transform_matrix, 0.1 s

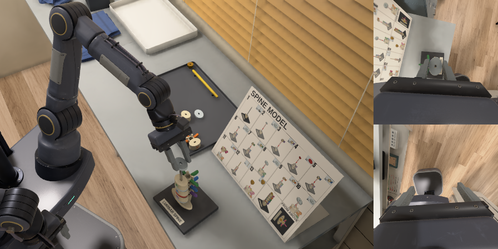R 369 -152 1043, 0 0 -100, 0 -100 0, 110. L 499 246 1045, 47 -16 -87, -33 -94 0, 34. Base. Camera 866 -298 1981, -35 55 -76, 85 53 -1
right matrix: 1.000 0.000 -0.002 0.369 0.000 -1.000 -0.001 -0.152 -0.002 0.001 -1.000 1.043; gripper: 0.110
left matrix: 0.818 -0.332 0.469 0.499 -0.291 -0.943 -0.161 0.246 0.496 -0.005 -0.868 1.045; gripper: 0.034
base: 0.000 0.000 0.000

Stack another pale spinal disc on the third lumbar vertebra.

right matrix: 1.000 0.000 -0.001 0.370 0.000 -1.000 -0.001 -0.151 -0.001 0.001 -1.000 1.042
left matrix: 0.818 -0.332 0.469 0.499 -0.291 -0.943 -0.161 0.246 0.496 -0.005 -0.868 1.033; gripper: 0.029
